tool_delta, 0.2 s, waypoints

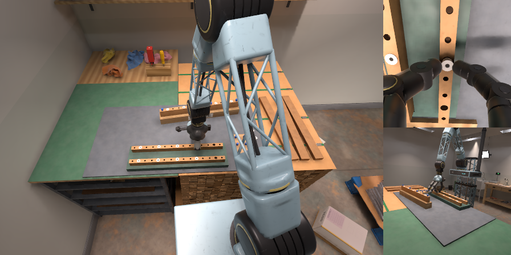R 26 848 537, 0 100 0, -4 0 100, 13, tips 0 -19 176, 30 111 168, 0 17 178, -30 110 168. Camera 939, 0 80 60, 100 0 0

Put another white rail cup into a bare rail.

R500500502500500500487t500503498i500500500m500495499r500500500
